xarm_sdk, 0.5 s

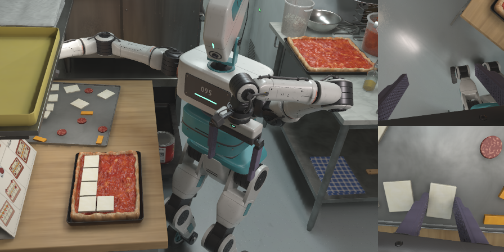R 426 -647 42, 0 0 -100, 81 58 0, 47. L 407 287 303, 0 0 -100, 0 -100 0, 128. Base. Camera 1241 739 1114, -65 -48 -59, -63 77 7
right.set_servo_cartesian([425.5, -647.0, 41.9, 179.9, 0.2, 125.4])
right.set_gripper_position(315)
left.set_servo_cartesian([406.6, 286.8, 303.3, -180.0, 0.0, 0.1])
left.set_gripper_position(850)
base.move(0.0, 0.0, 0.0)

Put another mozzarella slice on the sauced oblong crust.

right.set_servo_cartesian([396.2, -540.6, 52.5, 178.6, -0.1, 110.3])
right.set_gripper_position(308)
left.set_servo_cartesian([406.4, 286.8, 303.4, -180.0, -0.1, 0.1])
